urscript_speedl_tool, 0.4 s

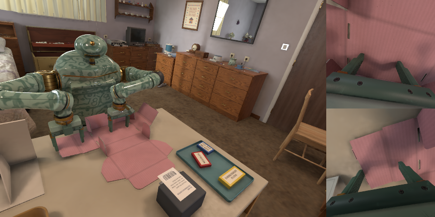R -344 522 597, 4 100 4, 78 -5 62, 92. L -172 536 783, 0 100 0, -75 0 -66, 86. Base. Camera 550, 6 45 89, 99 -13 0

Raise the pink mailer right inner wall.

speedl(in_tool([0.004, 0.045, -0.059, 0.00, 0.00, 0.00]), a=5) # right
rq_move(46) # right
speedl(in_tool([0.000, 0.000, 0.000, 0.00, 0.00, 0.00]), a=5) # left
rq_move(55) # left
set_base([0.000, 0.000, 0.002])
